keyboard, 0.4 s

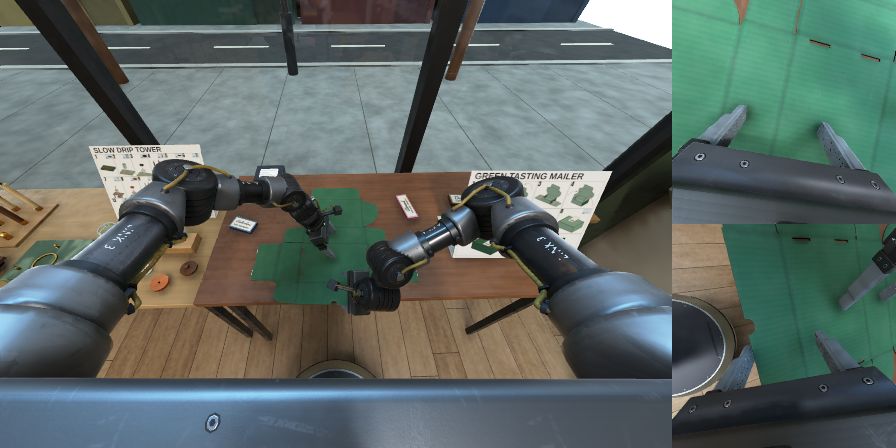R 31 667 264, -30 87 39, 0 -41 91, 84. L -13 678 448, 42 91 0, -1 0 -100, 100. Base. Head 0 52. Camera 696, 0 79 62, 100 0 0

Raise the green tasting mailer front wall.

R> d1 r37 w28 k2 x22 L> a1 f1 s1
